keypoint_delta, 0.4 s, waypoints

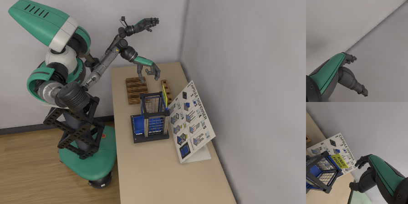R 2 774 836, 22 87 -45, 96 -11 26, 54, tips 15 12 125, 23 81 125, 6 82 125, -10 40 66, -21 39 60. L 25 769 1365, 91 -10 -39, -37 17 -91, 96, tips 15 12 123, 21 -106 124, 4 -106 125, -13 -107 122, -28 -104 102. Base. Camera 1209, 2 75 66, 100 -3 0

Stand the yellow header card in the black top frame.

R482498497493501499502501500t500500500i500500500m500500500l500500500 L501500500499501500499501500 B500500500
